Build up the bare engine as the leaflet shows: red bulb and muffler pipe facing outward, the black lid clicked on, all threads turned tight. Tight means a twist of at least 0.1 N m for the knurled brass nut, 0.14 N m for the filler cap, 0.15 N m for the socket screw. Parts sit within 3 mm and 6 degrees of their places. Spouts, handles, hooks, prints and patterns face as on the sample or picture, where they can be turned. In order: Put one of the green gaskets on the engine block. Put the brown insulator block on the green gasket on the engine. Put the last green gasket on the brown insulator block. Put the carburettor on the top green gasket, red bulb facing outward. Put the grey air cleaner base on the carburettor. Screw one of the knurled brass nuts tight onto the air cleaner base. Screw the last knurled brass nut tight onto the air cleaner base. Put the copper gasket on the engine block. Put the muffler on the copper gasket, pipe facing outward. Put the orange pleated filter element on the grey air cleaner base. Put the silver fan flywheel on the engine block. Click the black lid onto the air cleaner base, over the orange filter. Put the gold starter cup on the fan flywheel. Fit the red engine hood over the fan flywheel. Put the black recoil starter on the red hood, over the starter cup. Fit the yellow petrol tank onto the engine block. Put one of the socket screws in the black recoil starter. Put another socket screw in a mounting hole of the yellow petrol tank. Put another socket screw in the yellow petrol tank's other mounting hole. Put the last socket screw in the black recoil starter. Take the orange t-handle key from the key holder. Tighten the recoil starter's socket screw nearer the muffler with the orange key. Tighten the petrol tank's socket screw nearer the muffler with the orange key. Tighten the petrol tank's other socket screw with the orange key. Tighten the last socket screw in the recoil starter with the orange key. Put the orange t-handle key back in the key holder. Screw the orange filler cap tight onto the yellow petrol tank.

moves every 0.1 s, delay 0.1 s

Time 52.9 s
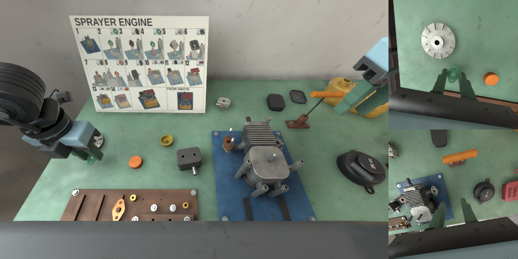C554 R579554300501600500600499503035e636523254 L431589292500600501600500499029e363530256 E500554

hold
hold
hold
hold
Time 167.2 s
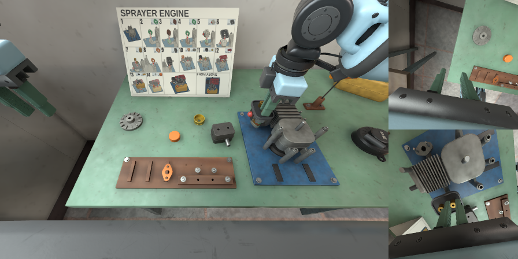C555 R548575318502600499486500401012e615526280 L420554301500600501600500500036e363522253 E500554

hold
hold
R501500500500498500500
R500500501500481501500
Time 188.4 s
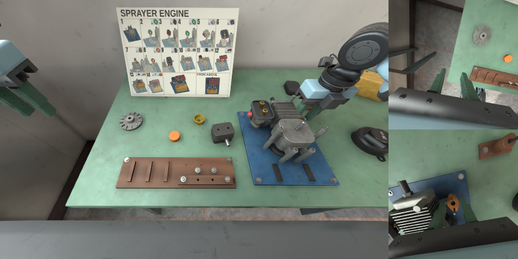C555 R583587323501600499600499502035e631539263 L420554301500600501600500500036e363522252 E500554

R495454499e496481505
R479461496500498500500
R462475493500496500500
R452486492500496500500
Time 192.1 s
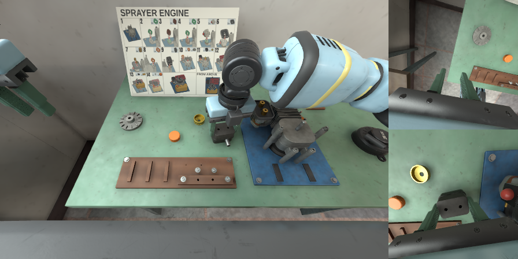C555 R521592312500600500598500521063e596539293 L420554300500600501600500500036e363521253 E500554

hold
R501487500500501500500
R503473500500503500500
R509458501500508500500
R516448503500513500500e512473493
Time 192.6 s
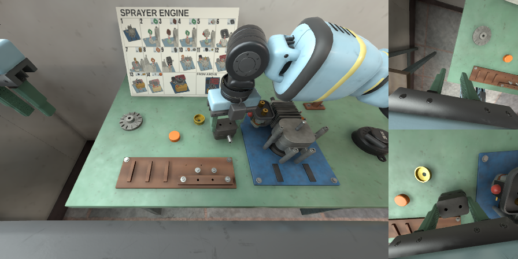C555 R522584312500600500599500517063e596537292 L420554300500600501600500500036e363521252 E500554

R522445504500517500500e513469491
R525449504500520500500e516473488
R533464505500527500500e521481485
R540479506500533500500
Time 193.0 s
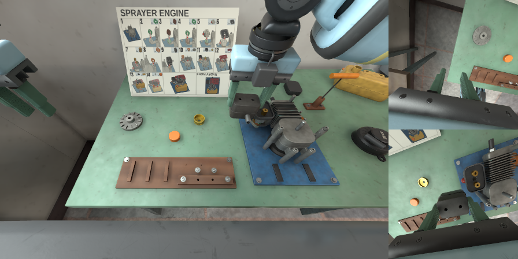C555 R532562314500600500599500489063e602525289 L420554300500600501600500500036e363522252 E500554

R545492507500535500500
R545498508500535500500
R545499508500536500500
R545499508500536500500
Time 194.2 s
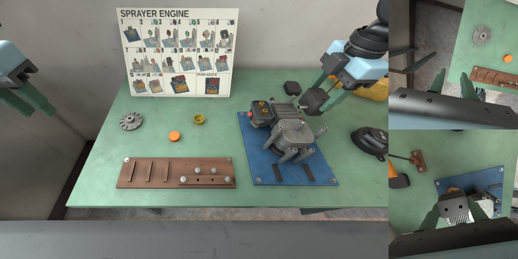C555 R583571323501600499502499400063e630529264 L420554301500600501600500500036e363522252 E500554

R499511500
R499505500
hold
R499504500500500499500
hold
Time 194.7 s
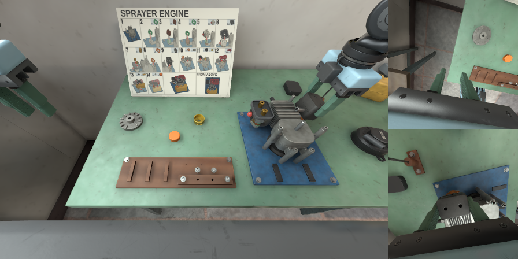C555 R584574323500600500502500400063e631531263 L420554301500600501600500500036e363522253 E500554

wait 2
R499505500
R499507500
R499509500
R500500500500500500500
R499499500
hold
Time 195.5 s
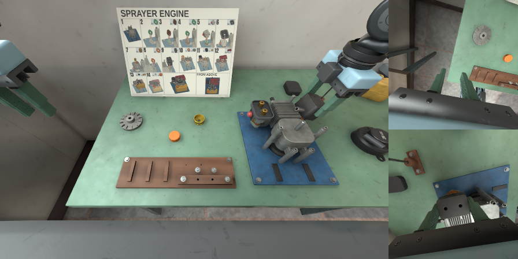C555 R584574323499600500501500400063e631531263 L420554301500600501600500500036e363522253 E500554

hold
hold
hold
R499500500500499499500
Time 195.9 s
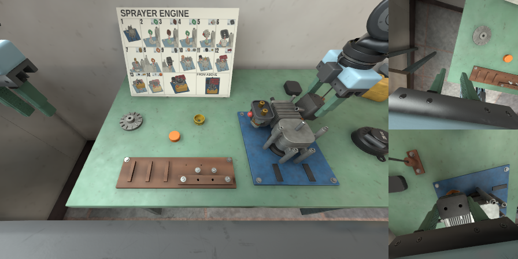C555 R584574323500600500502500400063e631531263 L420554301500600501600500500036e363522253 E500554

R499500500499499498500
R499500501
R499501501500499500500
R499501501
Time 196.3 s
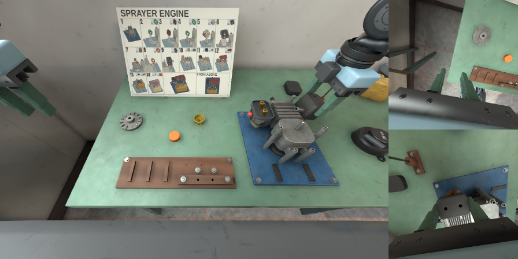C555 R583574323502600499503499400063e630531264 L420554301500600501600500500036e363522253 E500554

R499500500
hold
hold
R499500500
R499501500500501500500
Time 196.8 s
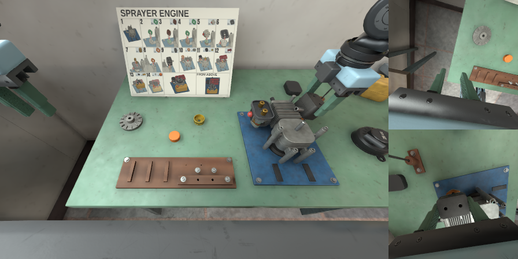C555 R583574323501600499503499400063e630531264 L420554301500600501600500500036e363522253 E500554

R499500499500502500500
R499500499500502500500
R500501500500502500500
R501500501500502500500
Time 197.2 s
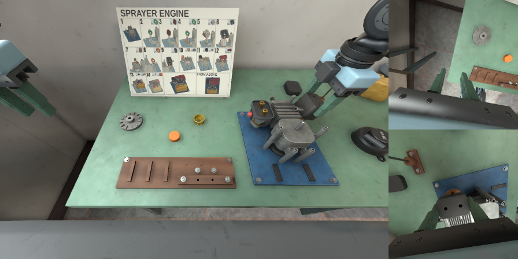C555 R583574323501600499501499400063e630531264 L420554301500600501600500500036e363522253 E500554

hold
R500500501
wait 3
R499500501
R499500501501499500500
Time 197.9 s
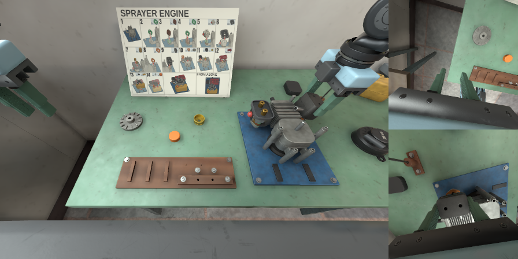C555 R583574323501600499500499400063e630531264 L420554301500600501600500500036e363522253 E500554

R499501500501497500500
R500501499500496500500
R500500498500496500500
R501500499500497500500
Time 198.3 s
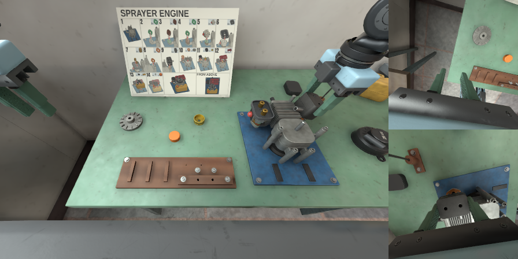C555 R583574323501600500504500400063e631531264 L420554301500600501600500500036e363522253 E500554

hold
hold
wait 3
R500501501499502500500
R499501501499503500500
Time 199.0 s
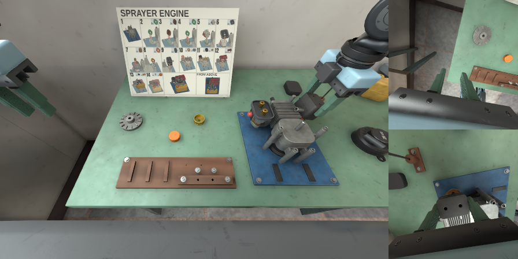C555 R583574323501600500506500400063e631531264 L420554301500600501600500500036e363522252 E500554

R498501501500504500500
R498501500501504500500
R498501499500503500500
hold
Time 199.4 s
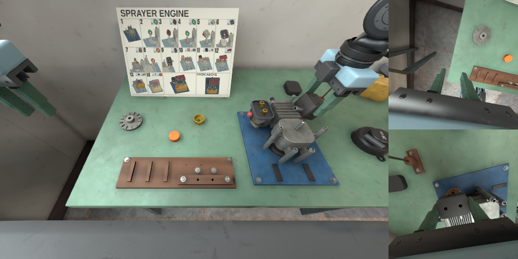C555 R583574323501600499500499400063e630531264 L420554301500600501600500500036e363522253 E500554

R499501500
hold
hold
R499501500501501499500
hold
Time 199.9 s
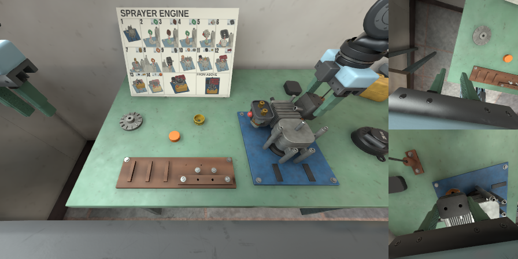C555 R583573323501600499499499400063e630531264 L420554301500600501600500500036e363522253 E500554

R500501500
R501500501500499500500
R501500501500498500500
R500500502501496500500
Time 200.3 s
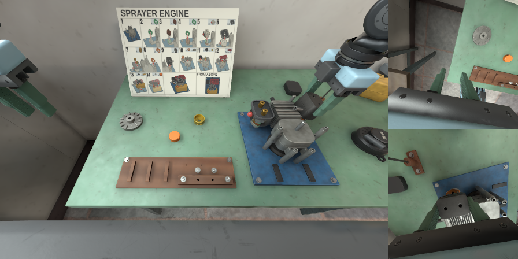C555 R583573323501600500499500400063e630531264 L420554301500600501600500500036e363522253 E500554

R499500502
R499500501500499500500
hold
hold
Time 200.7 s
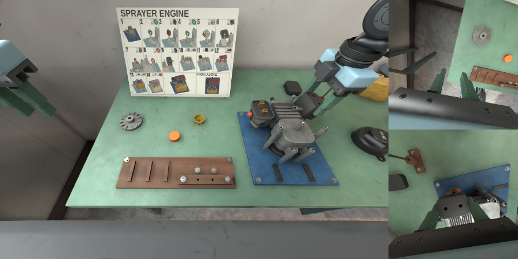C555 R583573324501600500503500400063e630531264 L420554301500600501600500500036e363522253 E500554

R499500500500499500500
R498500500500498500500
R497500499500497500500
R497500498500497501500
R498500497
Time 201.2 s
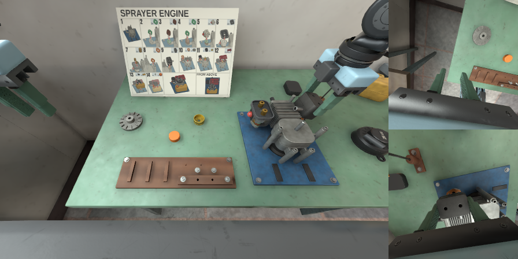C555 R582573324502600500505500400063e630531265 L420554301500600501600500500036e363522253 E500554

R500500498500501501500
hold
R501500500
R501500500500501500500
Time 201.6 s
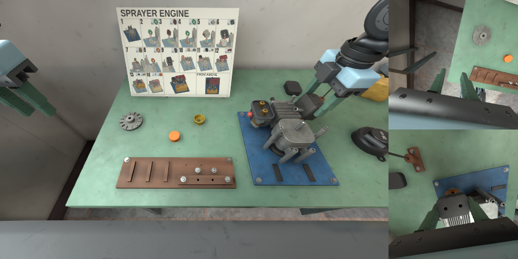C555 R582573323501600500505500400063e631531264 L420554301500600501600500500036e363522253 E500554

hold
hold
hold
R501500502500502499500
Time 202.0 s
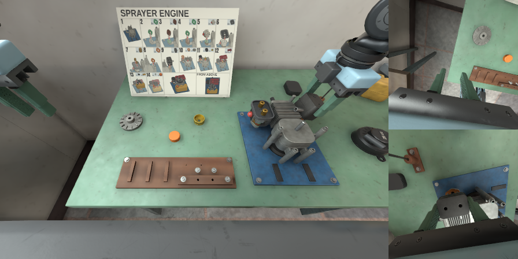C555 R583573323501600500504500400063e631531264 L420554301500600501600500500036e363522253 E500554

R500500503500504499500
R498500502500504500500
R497501501500503500500
R497501499
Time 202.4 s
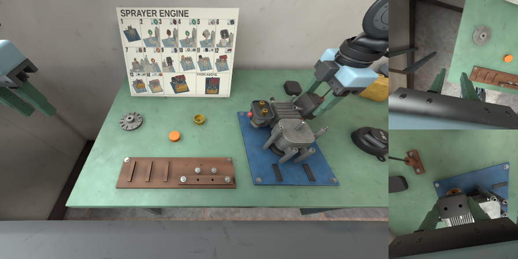C555 R582573324501600499499500400063e630531265 L420554301500600501600500500036e363522253 E500554

R497501498
hold
hold
R500495499
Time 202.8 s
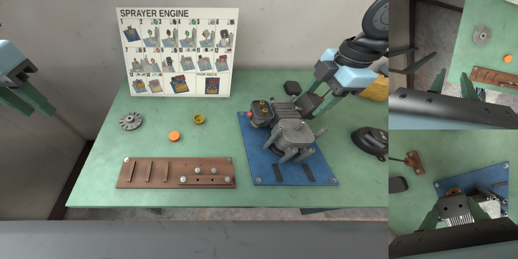C555 R582573323502600500498500400063e630531265 L420554301500600501600500500036e363522252 E500554

R501490499
R501480499500498500500
R500474499500494500500
R500477500500481499500
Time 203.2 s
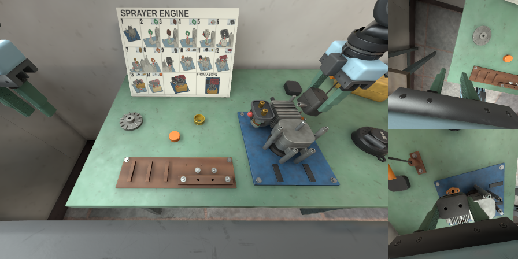C555 R583569323502600500499500400063e630530265 L420554301500600501600500500036e363522252 E500554

R501486501501468498500
R502493501502462497500
R502496500502461497500e501498498
R501498500501461498500e501497498
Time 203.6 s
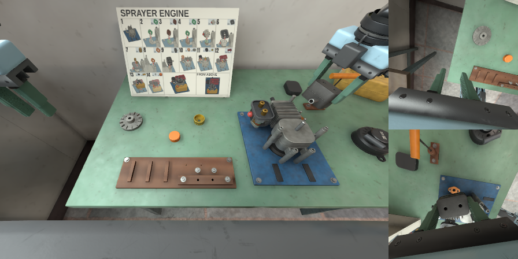C555 R583562323504600502547500412063e629528265 L420554301500600501600500500036e363522252 E500554

R501498501502462498500
R501498501503462498500
R500499501503461499500
R500499501503461499500
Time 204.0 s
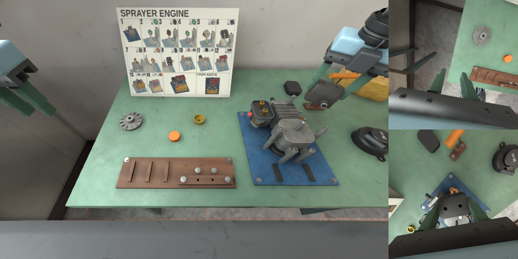C555 R583561324504600508588500452063e630528264 L420554301500600501600500500036e363522252 E500554

R500500501503461499500e504501494
R500500500503461500500
R500499500503461500500
R499500500503462500500
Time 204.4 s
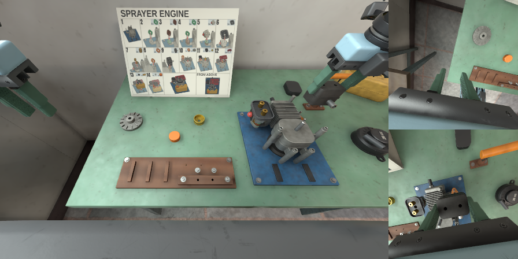C555 R583562324498599512600501509063e632530261 L420554301500600501600500500036e363522253 E500554

R499500500503462501500
R499500500503461501500e504501494
R499499500503461502500
R499500499503461502500
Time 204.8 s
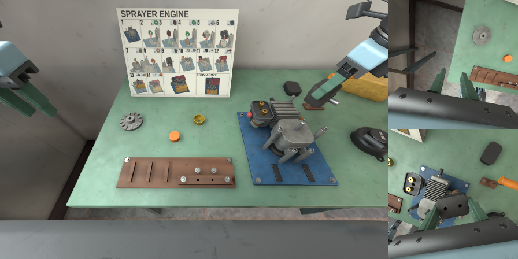C555 R583562324488599513578501563063e634532259 L420555301500600501600500500036e363522253 E500554

R500501498502461502500
R500499498502461502500
R499502498502462502500
R499515499501467502500e500504501
